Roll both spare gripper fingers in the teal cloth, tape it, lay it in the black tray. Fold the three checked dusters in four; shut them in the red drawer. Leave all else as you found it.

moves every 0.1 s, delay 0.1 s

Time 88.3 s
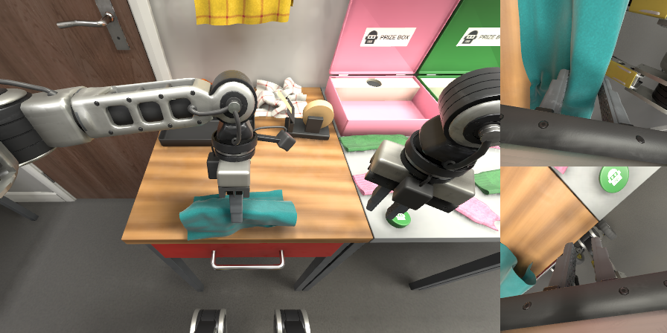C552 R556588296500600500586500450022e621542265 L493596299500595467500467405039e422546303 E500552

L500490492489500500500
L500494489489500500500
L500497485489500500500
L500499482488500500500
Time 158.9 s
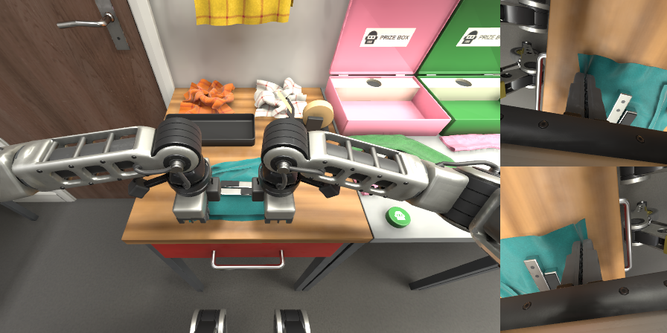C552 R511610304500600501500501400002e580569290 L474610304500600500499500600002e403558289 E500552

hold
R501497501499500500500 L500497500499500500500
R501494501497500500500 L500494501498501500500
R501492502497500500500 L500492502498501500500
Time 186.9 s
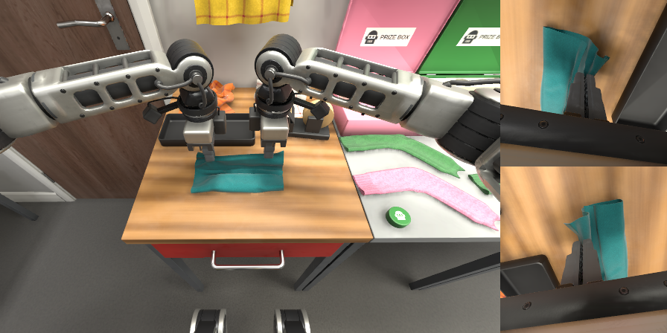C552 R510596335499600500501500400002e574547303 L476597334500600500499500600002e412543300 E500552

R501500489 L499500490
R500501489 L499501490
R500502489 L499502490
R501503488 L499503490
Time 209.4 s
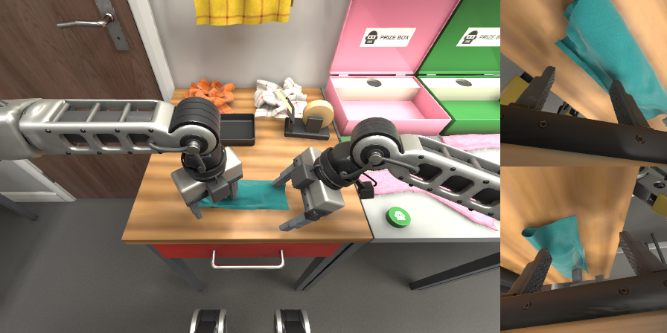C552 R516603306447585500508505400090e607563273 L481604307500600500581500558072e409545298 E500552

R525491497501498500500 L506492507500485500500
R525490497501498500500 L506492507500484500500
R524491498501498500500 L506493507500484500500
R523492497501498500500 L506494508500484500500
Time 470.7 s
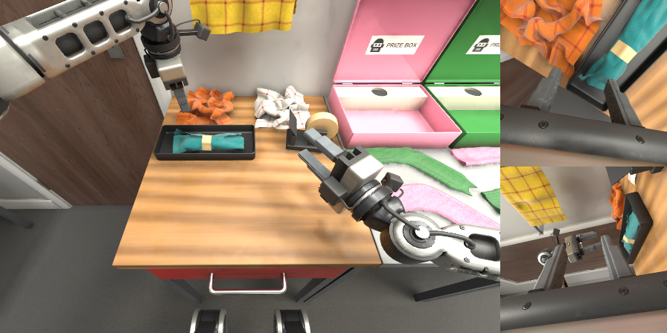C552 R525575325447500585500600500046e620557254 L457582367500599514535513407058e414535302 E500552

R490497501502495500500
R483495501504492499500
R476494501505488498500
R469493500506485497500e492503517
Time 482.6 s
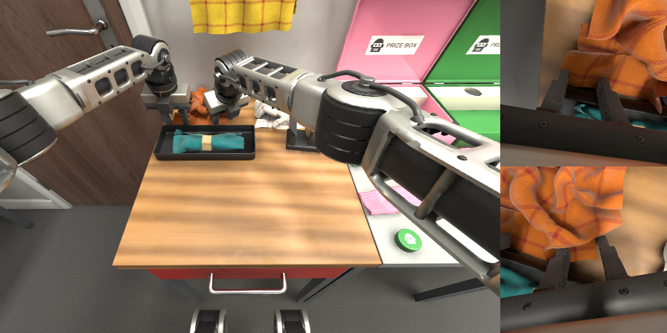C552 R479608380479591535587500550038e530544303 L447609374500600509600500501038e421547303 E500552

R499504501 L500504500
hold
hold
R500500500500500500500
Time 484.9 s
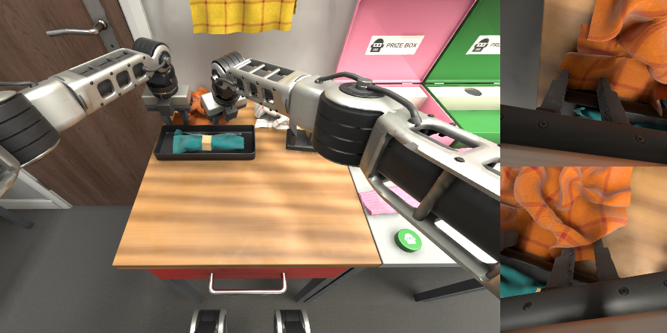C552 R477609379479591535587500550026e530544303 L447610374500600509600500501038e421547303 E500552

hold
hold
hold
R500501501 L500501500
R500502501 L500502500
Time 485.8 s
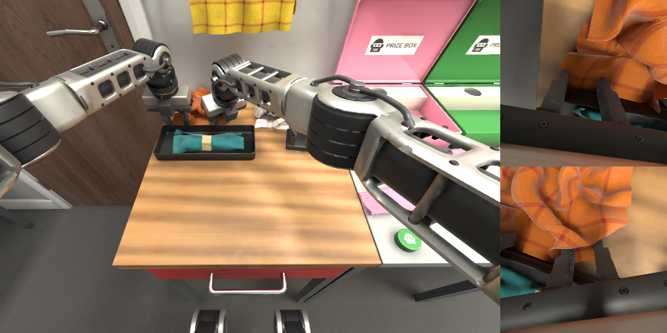C552 R477610380479591535587500550026e528545302 L447611375500600509600500501038e421548303 E500552

R500503501 L500504500
hold
hold
R500503500500500500497 L500504500500500500497
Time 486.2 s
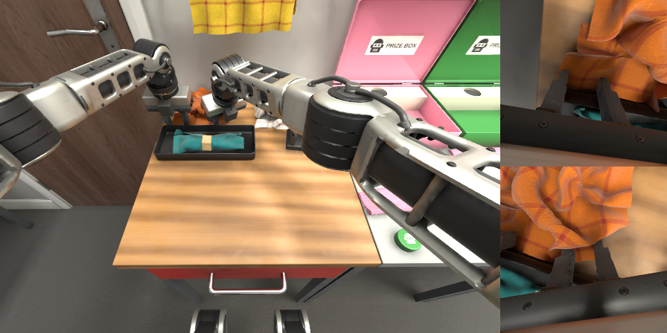C552 R477610380479591535587500550026e526544302 L447611375500600509600500500038e422548303 E500552

hold
R500503500499500500497 L499504500500500500497
R500504500
R500504500500500500497 L499504500499500500497
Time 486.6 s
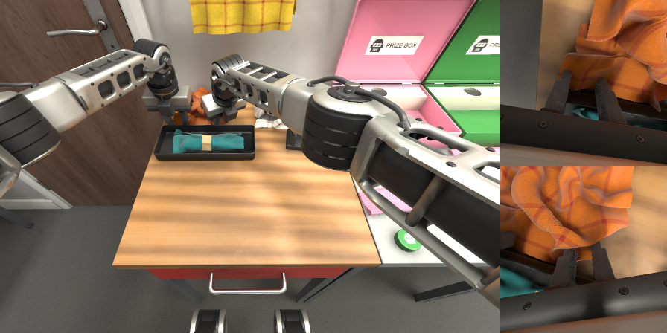C552 R477610380479591535586500550020e526544301 L447611375500600509600500500032e421548303 E500552

hold
R501504500499500500497 L500504500500500500497
hold
R500504500500500500497 L499504500500500500497
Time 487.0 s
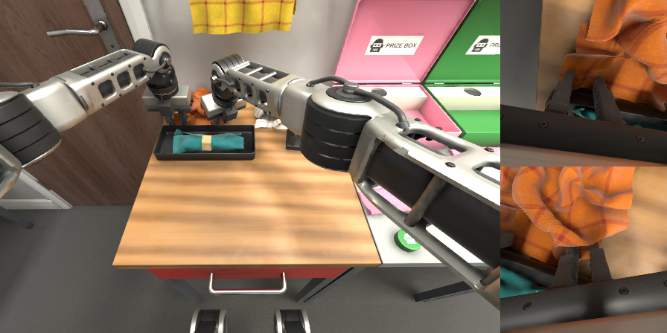C552 R477610380479591535586501550016e525544301 L447611375500600509600500500027e421548303 E500552

hold
R501504500499500500497 L499504500499500500497
hold
R501504500500500499497 L500504500500500500497
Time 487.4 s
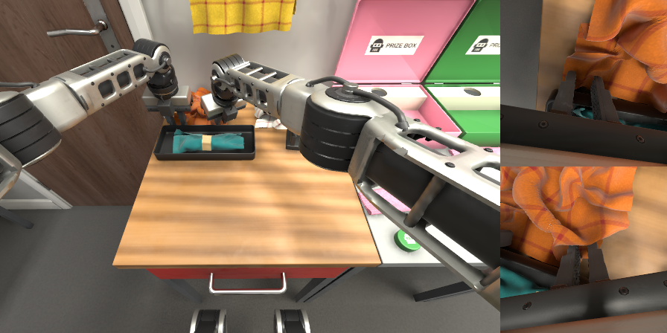C552 R477610380479591535586501550012e525544301 L447611375500600509600500500021e422548303 E500552

hold
L499504500500500500497
hold
R501505500 L499504500499500500497
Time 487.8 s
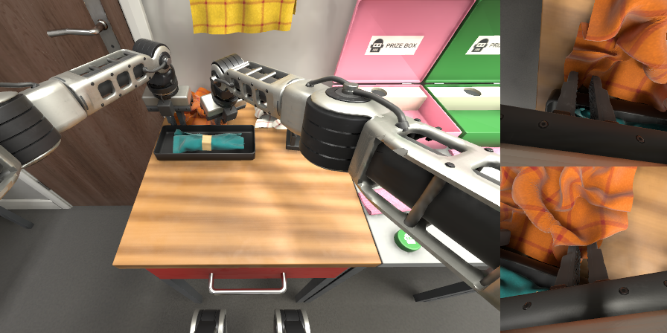C552 R476610380479591536586500551011e526544301 L447611375500600509600500500016e421548303 E500552

hold
R501504500499501500500 L500504500500499500497
hold
L500505500500500500497
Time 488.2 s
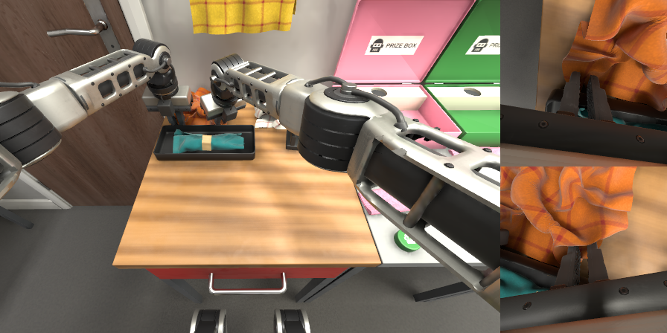C552 R477610380479591535587500550011e525544301 L447611375500600509600500501011e422548303 E500552

R501505500
L499505500499500500497
hold
R501504500
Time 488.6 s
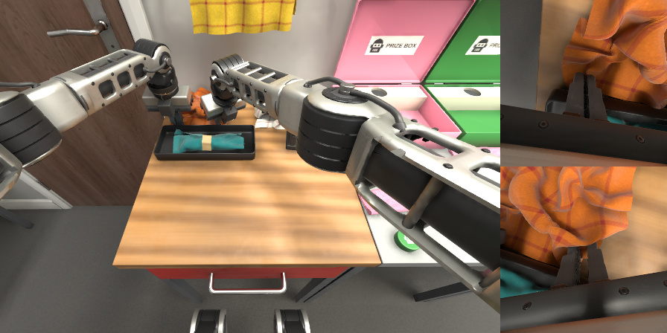C552 R477610380479591535587501550011e524544301 L447611375500600509600500500002e422548303 E500552

L499505500500500500500
hold
R501505500
hold
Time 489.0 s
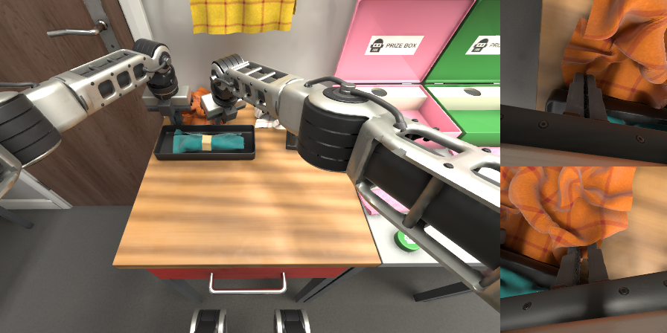C552 R477610380479591535587501550011e525544301 L447611375500600509600500500002e421548303 E500552

hold
R501504500
hold
hold
R501505500
hold
hold
R501504500
L499506500
hold
R501505500 L499505500
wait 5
R501504500
L499506500
hold
hold
R501504500500500500494 L499505500
R501504500500500500494
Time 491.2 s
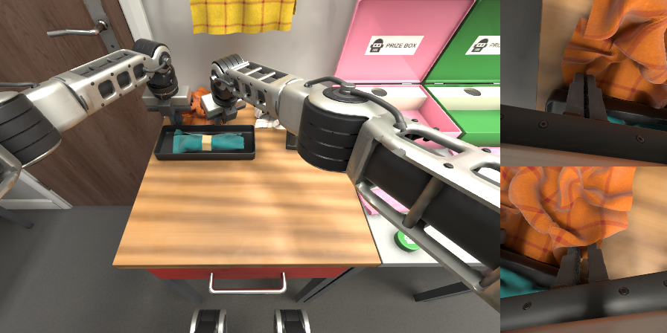C552 R476610380479591535587501550011e526544301 L447611375500600509600500500003e421548303 E500552

L499504500
hold
R501503500
L499503500
hold
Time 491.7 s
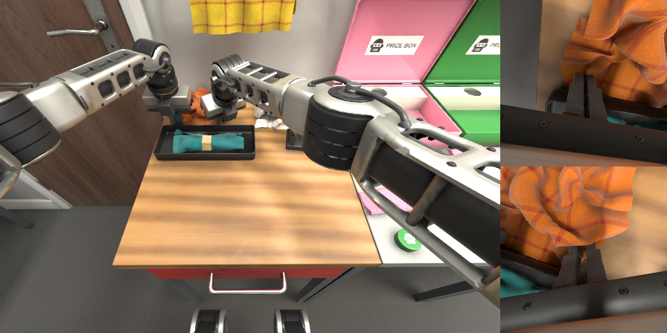C552 R477610380479591536587501550009e527544302 L447610375500600509600500500002e421548303 E500552

hold
R501503499
hold
hold
R501503500
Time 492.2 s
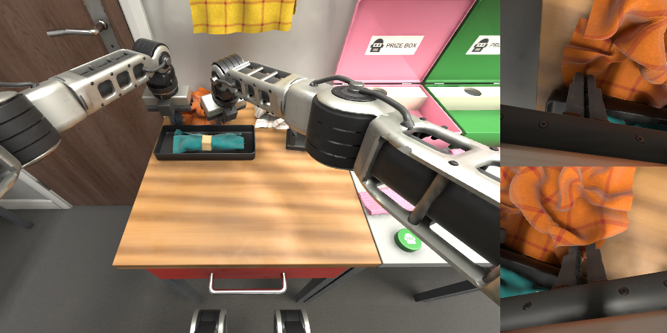C552 R476610380479591536587501550009e528545302 L447610375500600509600500500002e421548303 E500552

hold
hold
R502497499499500499500 L499497500
R503491497 L499490499
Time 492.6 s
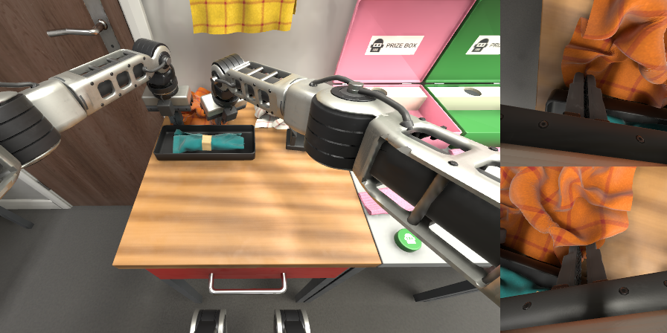C552 R477610380479591536587501550009e527545302 L447610375500600509600500500002e421548303 E500552

R504488497 L499485499
R504487496499500499500 L500485499
R504487496499503499500 L500487499501500500500
R505489495499507499500 L499489498503499500500
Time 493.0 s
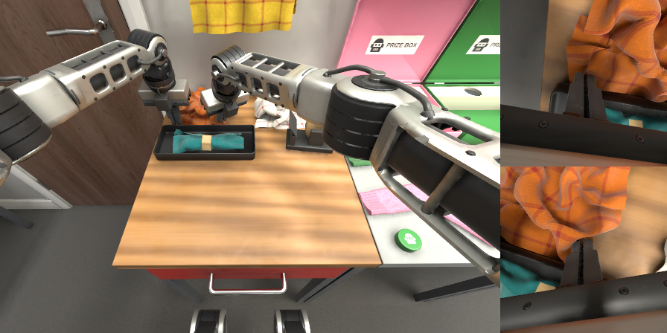C552 R478605378480592535587500550003e534542304 L447605374500600509600500500002e419545302 E500552

R506490495499508500500 L499490497504499500500
R506490494499508500500 L499491497504500500500
R507491494499509499500 L500491497504500500500
R507490494499509499500 L499491497504500500500
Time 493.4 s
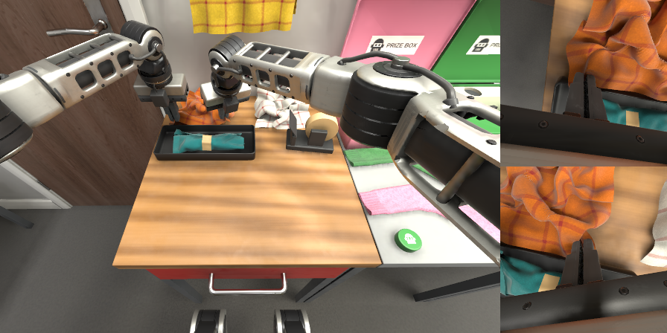C552 R480600376484592535592500540003e540539306 L446601373500599514600500501002e414544301 E500552

R506490494499509499500 L499491498504500500500
R506491495499508500500 L500492498503500500500
R504494496499505500500 L500495498502500500500
hold
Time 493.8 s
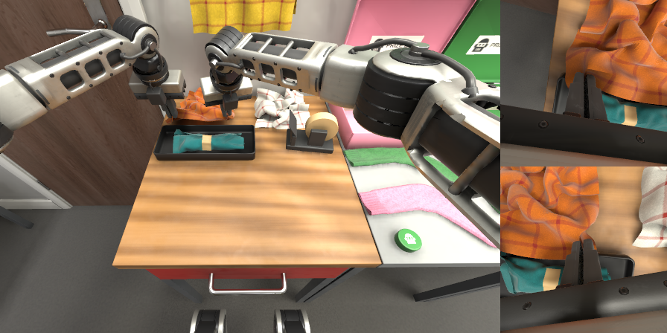C552 R483596374490593536596499528003e543536307 L446597372500598520600500501002e410544299 E500552

hold
hold
hold
R500488498502505501500 L501487499505500500500
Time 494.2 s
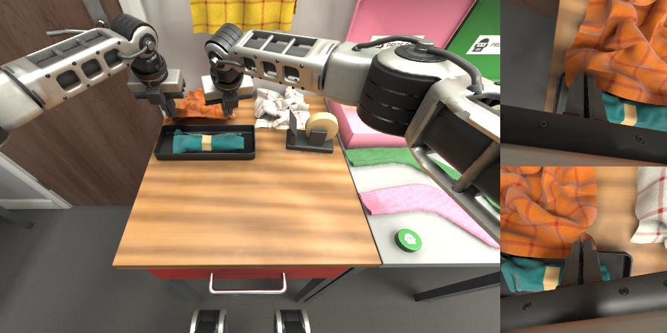C552 R484596373491593536597499526003e543536308 L446596372500598520600500501002e409543298 E500552

R501476496504509501500 L501474498511500500500
R503469494505511501500 L500468496513501500500
R503470494505512501500 L501469496512501500500
R503471495505512500500 L501469497512500500500
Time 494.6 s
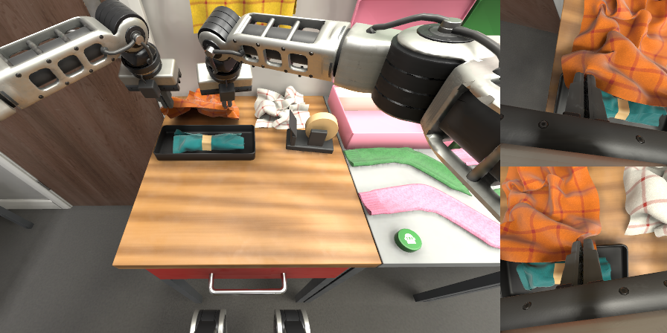C552 R484585371494591542599500513003e547531308 L446586370500594535600500500002e403541295 E500552

R502471494504511500500 L501470497512500500500
R502471495506506501500 L500471496511500500500
R502471496507502501500 L500471496509500500500
R501471496508500500500 L501471496508500500500
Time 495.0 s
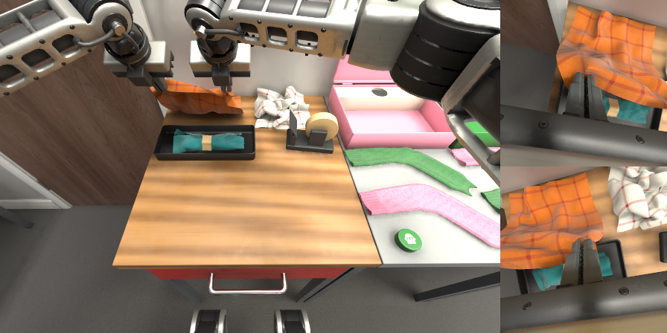C552 R485573369499587550600501501003e549524309 L447573369500586550600500500002e397538291 E500552

R500471496508500499500 L500471496507500500500
R500472495508500500500 L500472495507500500500
R500472495508500500500 L500472495508500500500
R500472495508500500500 L500472495508500500500
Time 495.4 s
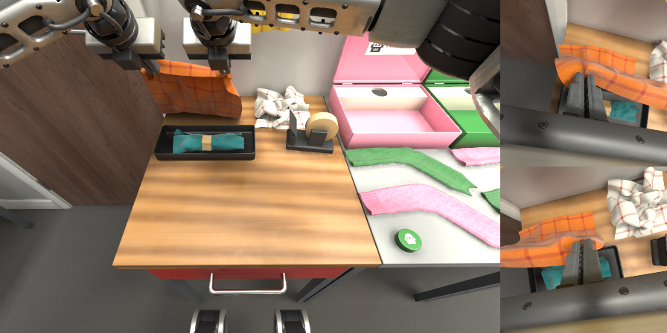C552 R485560367499580560600501501003e553518308 L447560367500580560600500500002e394535289 E500552

R500472495508500500500 L500472495508500500500
R500473492507500500500 L500473492507500500500
R500473490506500500500 L500473489507500500500
R500473488506500500500 L500473488506500500500
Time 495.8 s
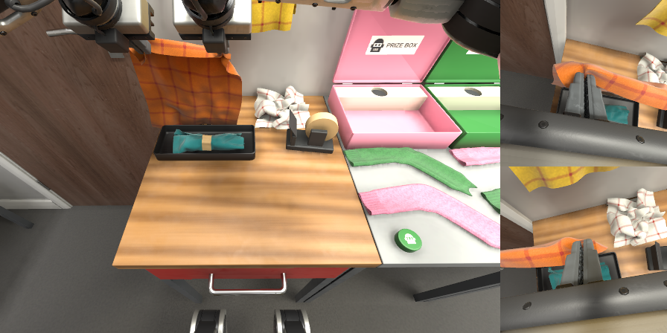C552 R485548364499572569600500501003e555512307 L447548364500572569600500500002e391532287 E500552

R500473487506500500500 L500474487506500500500
R500475485506501500500 L500475486506500500500
R500478484505500500500 L500478484505500501500
R500485481503500500500 L500484481503500500500
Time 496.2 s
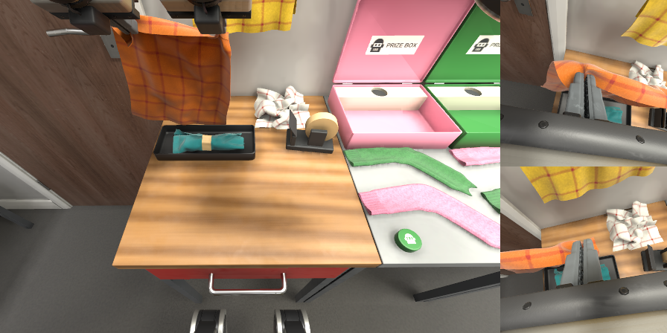C552 R485537358499566575600500500003e557505306 L447537358500566575600500500002e388529285 E500552

R501491478 L500491478
R500496475 L500496475e492493490
R500497474 L500498474e492493490
R500498473 L500498473e494498492
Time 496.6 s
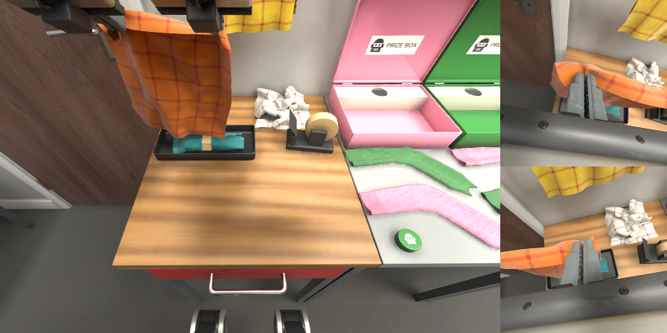C552 R485533346499565576600501501003e558501304 L447533346500564577600500500002e385526280 E500552

R500499475 L500499475e495499493
R500500485 L500500485e498498496
hold
hold
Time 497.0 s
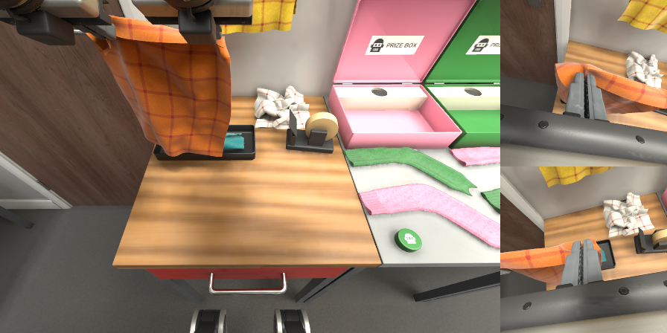C552 R485532340499565576600501501003e558500304 L447532339500564577600500500002e383525278 E500552

hold
hold
hold
R500500500
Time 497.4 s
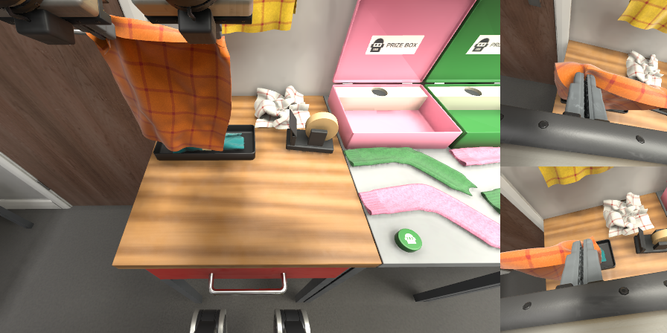C552 R485532340499565576600500501003e558500304 L447532339500565576600500500002e383525278 E500552

hold
hold
hold
hold
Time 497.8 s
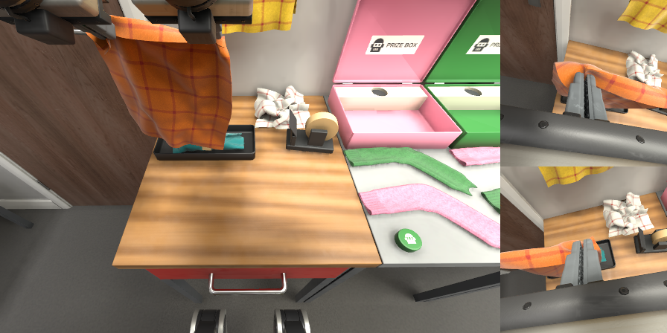C552 R485532340499565576600500501003e558500304 L447532339500565576600500500002e383525278 E500552

hold
hold
hold
hold
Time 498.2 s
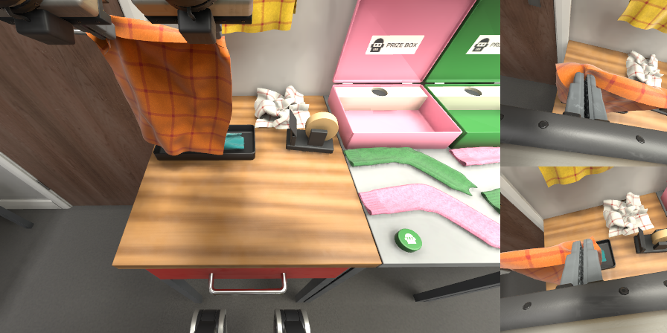C552 R485532340499565576600500501003e558500304 L447532339500565576600500500002e383525278 E500552

hold
hold
hold
hold
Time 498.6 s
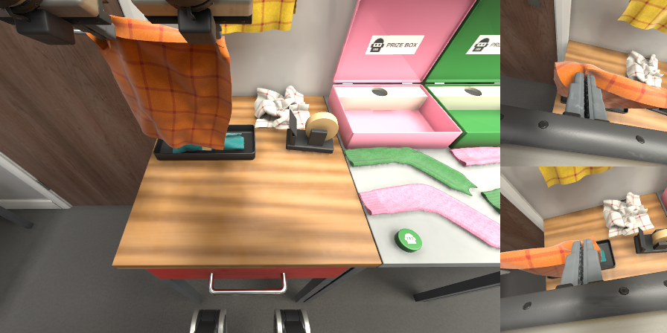C552 R485532340499565576600500501003e558500304 L447532339500565576600500500002e383525278 E500552

hold
hold
hold
hold
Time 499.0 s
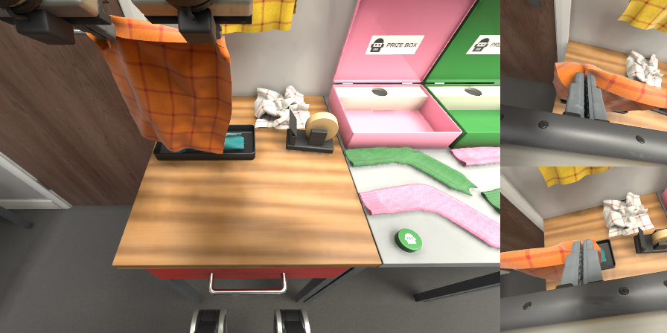C552 R485532340499565576600500501003e558500304 L447532339500565576600500500002e383525278 E500552

hold
hold
hold
hold
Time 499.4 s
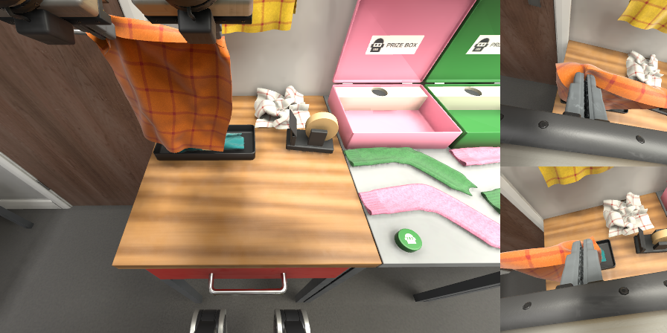C552 R485532340499565576600500501003e558500304 L447532339500565576600500500002e383525278 E500552

hold
hold
hold
hold
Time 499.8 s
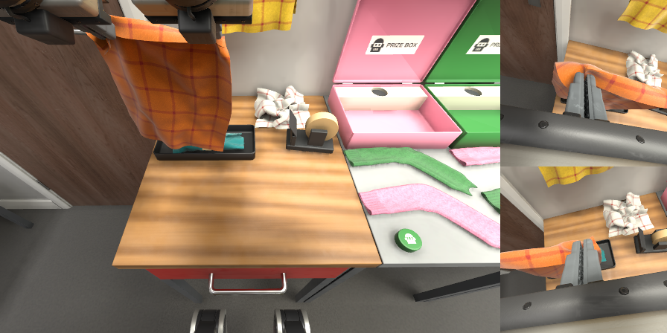C552 R485532340499565576600500501003e558500304 L447532339500565576600500500002e383525278 E500552

hold
hold
hold
hold
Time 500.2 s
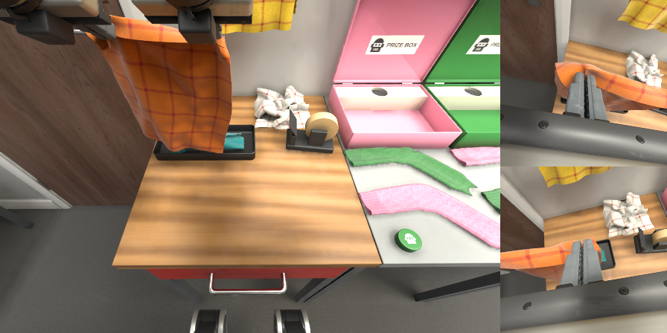C552 R485532340499565576600500501003e558500304 L447532339500565576600500500002e383525278 E500552

hold
hold
hold
hold
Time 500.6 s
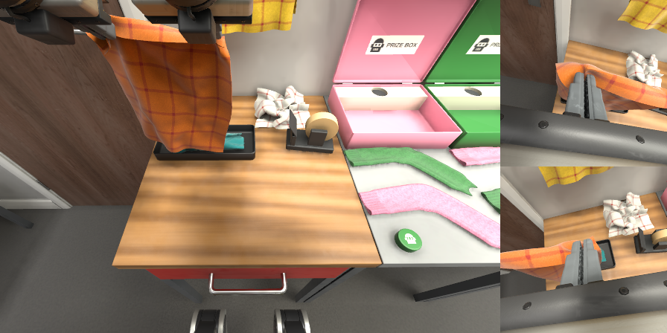C552 R485532340499565576600500501003e558500304 L447532339500565576600500500002e383525278 E500552

hold
hold
hold
hold
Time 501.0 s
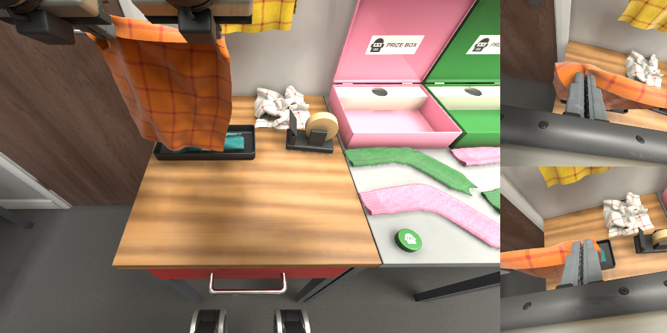C552 R485532340499565576600500501003e558500304 L447532339500565576600500500002e383525278 E500552

hold
R502501488496500500500 L502501488496500500500
R503503475491500499500e501495498 L503503475491500500500
R504504470489500499500e501489496 L504503470489500501500
R504504470488500500500e502487494 L504504471488499501500
